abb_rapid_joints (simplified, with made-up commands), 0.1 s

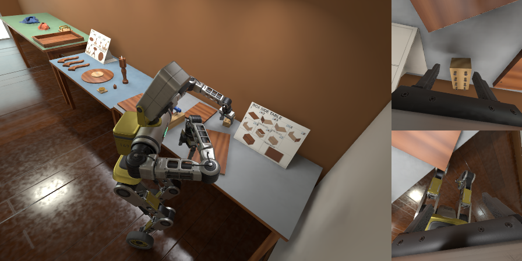R joints 92 0 -82 115 -74 98 81, 212 41 935, -16 -11 -98, 58 -82 0, 110. L joints 100 74 -117 88 -108 66 -105, 465 525 825, 21 30 -93, -81 58 0, 74. Torso joints 340. Base. Camera 298 -728 1780, -4 75 -66, 99 14 9
T_ROB_R: MoveAbsJ [92.2,0.4,-82.4,114.7,-73.6,97.6,80.7], v10, fine, tool0;
T_ROB_R: g_MoveTo 110.0;
T_ROB_L: MoveAbsJ [100.1,74.2,-116.8,88.0,-108.2,66.2,-105.4], v10, fine, tool0;
T_ROB_L: g_MoveTo 74.0;
Set_torso [340.5];
Set_base [0.0,0.0,0.0];

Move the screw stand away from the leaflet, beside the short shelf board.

T_ROB_L: MoveAbsJ [98.9,71.2,-115.2,76.1,-103.5,67.1,-108.0], v500, fine, tool0;
T_ROB_L: g_MoveTo 85.1;
